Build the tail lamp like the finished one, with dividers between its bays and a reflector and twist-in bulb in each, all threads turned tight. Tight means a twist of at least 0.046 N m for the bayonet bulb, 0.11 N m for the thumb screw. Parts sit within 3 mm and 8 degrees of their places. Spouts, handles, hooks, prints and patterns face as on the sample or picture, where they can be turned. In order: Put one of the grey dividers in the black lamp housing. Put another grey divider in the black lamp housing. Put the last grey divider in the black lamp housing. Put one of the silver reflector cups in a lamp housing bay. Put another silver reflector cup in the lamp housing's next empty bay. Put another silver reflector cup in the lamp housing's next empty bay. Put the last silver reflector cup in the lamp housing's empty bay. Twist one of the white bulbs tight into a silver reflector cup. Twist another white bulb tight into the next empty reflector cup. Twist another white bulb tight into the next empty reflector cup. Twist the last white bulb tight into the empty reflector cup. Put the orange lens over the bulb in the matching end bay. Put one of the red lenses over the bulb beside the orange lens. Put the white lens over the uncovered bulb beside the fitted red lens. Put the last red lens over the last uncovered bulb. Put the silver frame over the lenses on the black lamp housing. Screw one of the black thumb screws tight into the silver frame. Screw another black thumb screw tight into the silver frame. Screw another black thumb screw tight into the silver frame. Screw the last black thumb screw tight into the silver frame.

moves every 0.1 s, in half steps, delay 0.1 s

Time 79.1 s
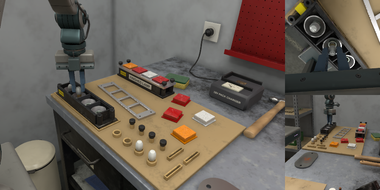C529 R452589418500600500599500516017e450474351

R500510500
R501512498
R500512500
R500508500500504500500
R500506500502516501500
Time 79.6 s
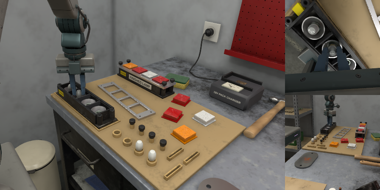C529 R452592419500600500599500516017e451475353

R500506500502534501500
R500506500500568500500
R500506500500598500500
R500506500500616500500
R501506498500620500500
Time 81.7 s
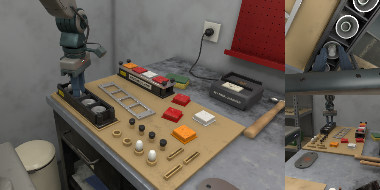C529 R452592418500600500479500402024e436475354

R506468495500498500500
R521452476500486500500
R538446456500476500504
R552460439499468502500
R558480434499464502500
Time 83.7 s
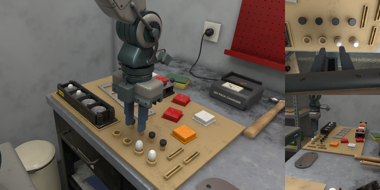C529 R501584363500600500577500436028e453464323

R505520494
hold
hold
hold
hold
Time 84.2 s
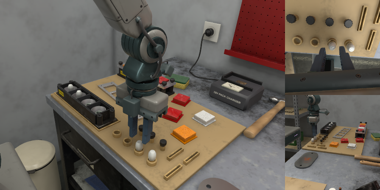C529 R503589361500600500580500440028e456465326

hold
R499500502
hold
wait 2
R500512500e501504516
R500524500
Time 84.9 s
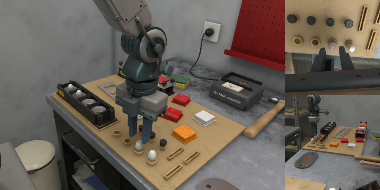C529 R503589361500600501580500440028e456465326

R500530500498498499500
R500526500
R500516500
hold
hold
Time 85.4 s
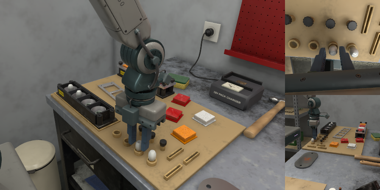C529 R503595361500600500580500440028e458467331

R501498498500500500487
hold
R500500500
R500500500500500500496
hold
hold
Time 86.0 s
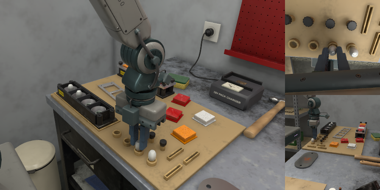C529 R503595361500600500580500440017e458467331

R500498500
R500486500
R499468502
R490440513500494500500
R478424526500488500500
R459434547500478500500
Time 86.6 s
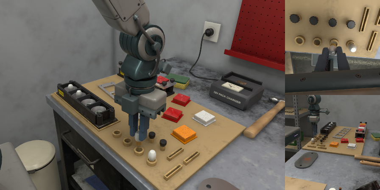C529 R502586363501600500582500442017e454465326

R443456565500468500500
R433480577499462502500
R432494582499462502500
R432502579500462503500
R432502579502462501500
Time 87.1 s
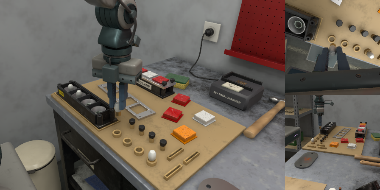C529 R485578382500600499596500471017e448464325

R432500576502462501500
R432500579500462500500
R434502580500462500500
R436506577502462501500
R444512563502468501500
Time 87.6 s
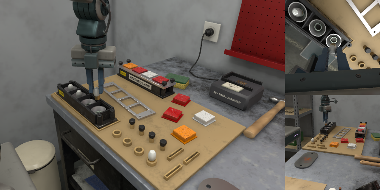C529 R469578400500600499600500502017e447466333

R458520546502478501500
R478518526500488500500
R493512510
hold
hold
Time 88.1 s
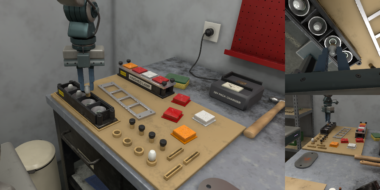C529 R462582408500600499599500516017e446469342

R503500500
R500500500
R500502500
R500508497
R501516496
R501524496
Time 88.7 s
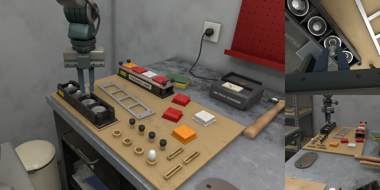C529 R462583408500600500599500516017e446469342

R500528497
R498526499
R500520500
R502514501
R502512501
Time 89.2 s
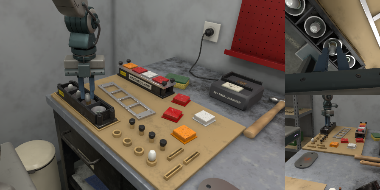C529 R462589408500600500599500516017e447471345

R500510500
R498512499
R500510500
R500510500501502498500
R498506499501514498500
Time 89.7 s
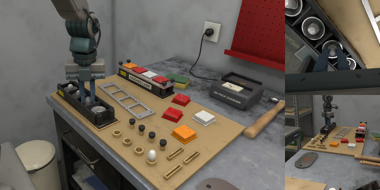C529 R462592408500600500599500515017e447472347

R498506499500534500500
R498506499500568503500
R498506499502598501500e474504511
R501506498500616500500
R501506498500620500500
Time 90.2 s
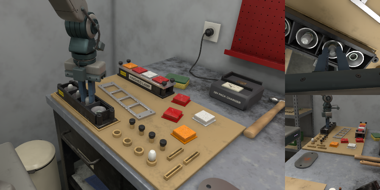C529 R462592408500600501593500463017e444472348

R501506498500620500500
R501506498500620500500
R502506497500620500500
R502504497500614500500
R504504495500590500500
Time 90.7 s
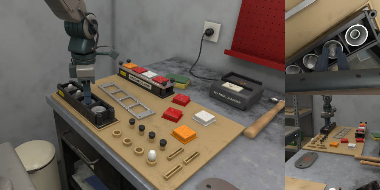C529 R461592408500600501515501401017e437473350

R504504495500560500500
R504498495500532500500
R504494495
hold
hold
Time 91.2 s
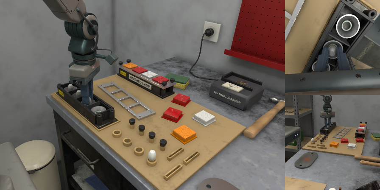C529 R462592408500600501479501402017e434473350

hold
R502494497498500499510
R502494497498500499507
hold
R497496500
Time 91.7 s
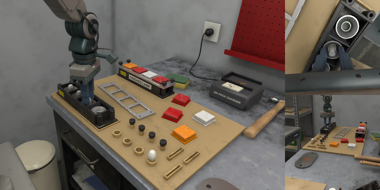C529 R462592408500600500479500402024e434473350

R499492502
R500478500
R511464486500494500500
R530458465500482500500
R547466448500470500504
